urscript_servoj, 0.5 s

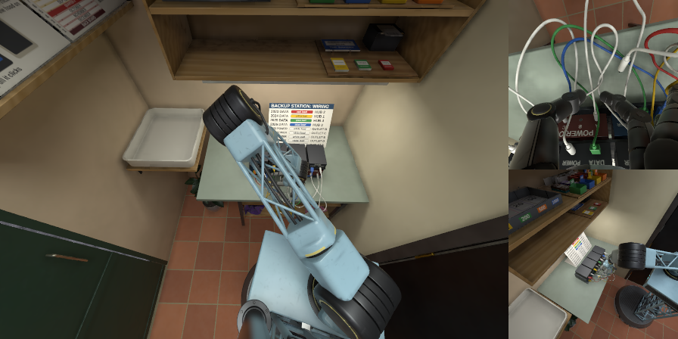R joints -57 63 -41 129 -54 -32 2, 567 157 54, 28 0 -96, -3 100 0, 23, tips 0 -25 176, 30 125 157, 0 22 178, -30 125 157. Torso joints 699. Base. Camera 8 224 998, 53 16 -83, 28 -96 0
servoj([-1.0005, 1.0987, -0.7082, 2.2546, -0.9484, -0.5531, 0.0272])
rq_move(216)
set_thumb([0.000, -0.025, 0.176])
set_index([0.030, 0.125, 0.157])
set_middle([0.000, 0.022, 0.178])
set_ring([-0.030, 0.125, 0.157])
set_torso([0.699])
set_base([0.000, 0.000, 0.0000])

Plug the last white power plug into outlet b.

servoj([-0.9945, 1.0747, -0.7227, 2.2626, -1.0008, -0.5713, -0.0140])
set_thumb([0.000, -0.024, 0.176])
set_index([0.030, 0.124, 0.157])
set_ring([-0.030, 0.125, 0.156])
set_base([0.000, 0.000, 0.0001])
